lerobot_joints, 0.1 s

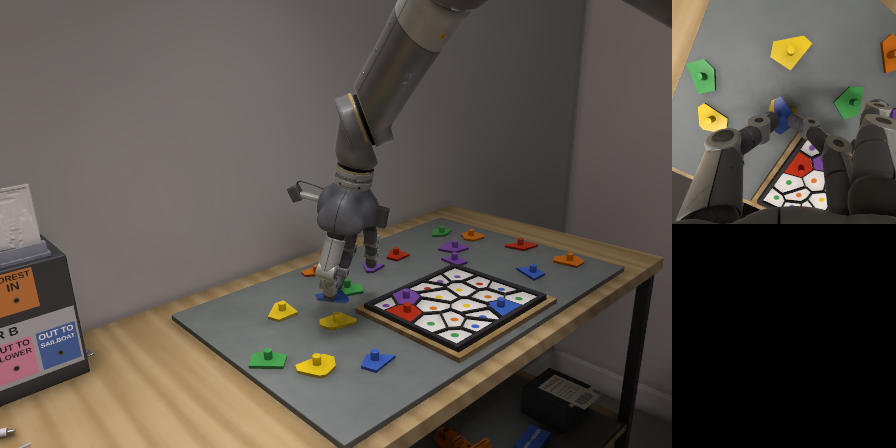R joints -43 56 -47 99 53 48 24, 675 102 87, 20 6 -98, 29 -96 0, 9, tips 0 -18 176, 30 111 168, 0 14 178, -30 111 167. Torso joints 873. Base. Camera 136 787 487, 58 -75 -32, -80 -60 -4
{"j1.pos": -42.7, "j2.pos": 55.8, "j3.pos": -46.7, "j4.pos": 99.0, "j5.pos": 52.5, "j6.pos": 48.3, "j7.pos": 23.6, "grip.pos": 6, "thumb_x.pos": 0.0, "thumb_y.pos": -18.2, "thumb_z.pos": 176.2, "index_x.pos": 30.3, "index_y.pos": 111.1, "index_z.pos": 168.0, "middle_x.pos": 0.0, "middle_y.pos": 14.0, "middle_z.pos": 178.5, "ring_x.pos": -30.3, "ring_y.pos": 110.6, "ring_z.pos": 167.4, "t1.pos": 873.3, "forward.pos": 0.0, "left.pos": 0.0, "turn_left.pos": 0.0}

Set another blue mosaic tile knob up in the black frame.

{"j1.pos": -41.9, "j2.pos": 50.5, "j3.pos": -45.5, "j4.pos": 109.0, "j5.pos": 55.4, "j6.pos": 44.0, "j7.pos": 17.5, "grip.pos": 0, "thumb_x.pos": 0.0, "thumb_y.pos": -15.4, "thumb_z.pos": 175.3, "index_x.pos": 30.3, "index_y.pos": 117.1, "index_z.pos": 163.3, "middle_x.pos": 0.0, "middle_y.pos": 8.2, "middle_z.pos": 176.5, "ring_x.pos": -30.3, "ring_y.pos": 110.7, "ring_z.pos": 167.3, "t1.pos": 873.2, "forward.pos": -0.1, "left.pos": 0.0, "turn_left.pos": 0.0}
